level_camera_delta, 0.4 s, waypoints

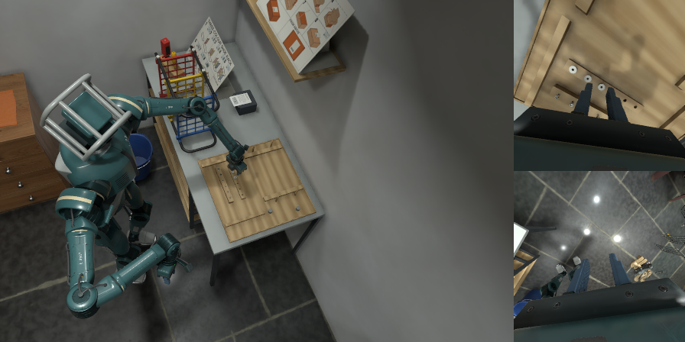R -121 1488 376, -1 96 -27, -28 -26 -93, 36. L 139 1773 1014, 8 99 7, 69 0 -73, 26. Base. Camera 1854, 12 86 50, 99 -14 0

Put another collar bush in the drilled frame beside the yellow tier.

R500500500 L501519492501500499500 B500500500
